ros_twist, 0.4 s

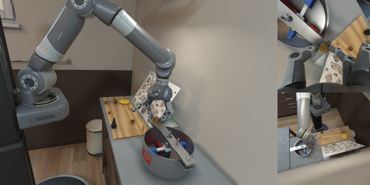R 513 -337 156, 0 0 -100, -38 92 0, 30, tips 0 -28 176, 30 121 161, 0 25 178, -30 125 157. Camera 24 -788 525, 58 73 -36, 80 -59 9

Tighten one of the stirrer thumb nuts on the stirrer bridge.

twist: {linear: {x: 0.001, y: 0.000, z: 0.000}, angular: {x: 0.00, y: 0.00, z: -1.41}}
gripper: {position: 0.012}
thumb: {thumb_x: 0.000, thumb_y: 0.008, thumb_z: -0.002}
index: {index_x: 0.000, index_y: -0.003, index_z: 0.002}
middle: {middle_x: 0.000, middle_y: -0.013, middle_z: -0.004}
ring: {ring_x: 0.000, ring_y: -0.007, ring_z: 0.004}
